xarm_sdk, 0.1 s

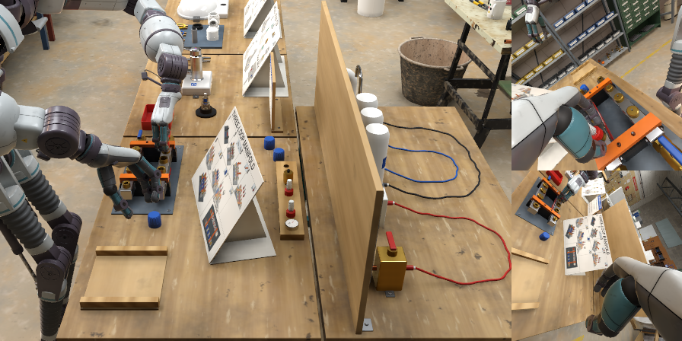R 488 -589 335, 37 -30 -88, 58 82 -3, 52, tips 21 22 153, 30 94 155, 6 94 155. L 460 52 104, 0 1 -100, 11 99 1, 36, tips 22 -30 153, 30 -86 155, 6 -86 154. Base. Camera 732 -1712 1185, 2 83 -56, 100 -2 1
right.set_servo_cartesian([488.4, -588.8, 335.2, -177.7, 28.7, 145.8])
right.set_gripper_position(370)
right.move_thumb(21.1, 21.9, 153.3)
right.move_index(29.7, 94.2, 154.8)
right.move_middle(5.9, 93.9, 154.5)
left.set_servo_cartesian([459.7, 51.9, 103.5, 179.4, 0.0, 173.6])
left.set_gripper_position(257)
left.move_thumb(21.7, -29.6, 153.4)
left.move_index(30.0, -85.7, 154.7)
left.move_middle(6.2, -86.2, 154.4)
base.move(0.0, 0.0, 0.0)

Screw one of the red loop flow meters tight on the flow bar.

right.set_servo_cartesian([488.2, -588.9, 334.9, -177.6, 28.6, 145.8])
right.move_index(29.6, 94.3, 154.2)
right.move_middle(5.9, 93.7, 154.3)
left.set_servo_cartesian([459.0, 49.6, 104.3, 180.2, 0.3, 190.5])
left.move_thumb(21.6, -29.8, 153.4)
left.move_index(30.0, -85.9, 154.9)
left.move_middle(6.1, -85.8, 154.4)
base.move(0.1, 0.1, 0.0)
